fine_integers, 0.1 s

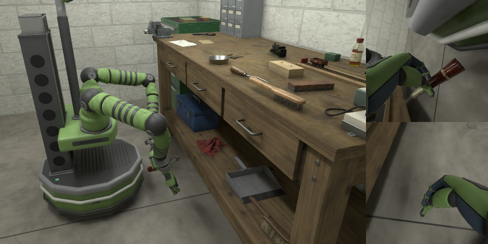R 470 -330 164, 42 35 -84, -17 -88 -45, 10, tips 15 29 146, 23 54 144, 6 54 143. L 431 -106 177, 43 -34 -83, 64 77 2, 23, tips 15 -23 147, 23 -61 144, 6 -62 144. Camera 90 -1688 1230, 27 87 -41, 95 -30 -1
47004,-33043,16363,-26429,3612,-5275,1040,1492,2875,14625,2282,5413,14355,614,5416,14350,43092,-10565,17720,8811,24204,-2390,2325,1498,-2326,14708,2301,-6149,14372,562,-6153,14426

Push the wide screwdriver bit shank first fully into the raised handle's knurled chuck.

47026,-33061,17853,-26431,3614,-5276,1019,1477,2768,14582,2282,5390,14367,612,5423,14347,43026,-10551,19237,8806,24192,-2393,815,1734,-4645,14644,2085,-4491,13697,544,-5223,14014
